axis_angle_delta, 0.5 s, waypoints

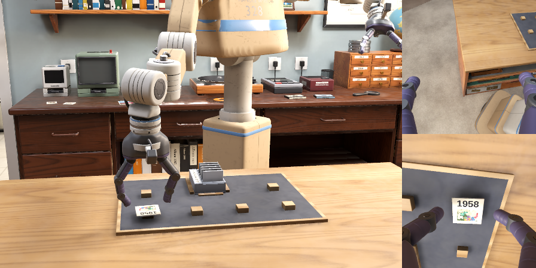R 248 -691 898, -8 7 -99, -63 -78 0, 66, tips 0 -41 146, 0 41 147. L 429 185 1152, 40 -61 -68, -78 -62 10, 126, tips 0 75 146, 0 -74 147. Base. Camera 878 -1303 1256, -60 76 -25, 78 62 0

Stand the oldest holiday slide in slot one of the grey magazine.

right position: 0.0 0.1 -0.8; rotation: -0.47 0.87 0.16 0.1; gripper: 6.4; thumb: 0.0 0.1 0.0; index: 0.0 -0.1 0.0
left position: 0.0 0.1 0.0; rotation: -0.84 -0.53 -0.08 0.1
base: 0.0 0.0 0.0
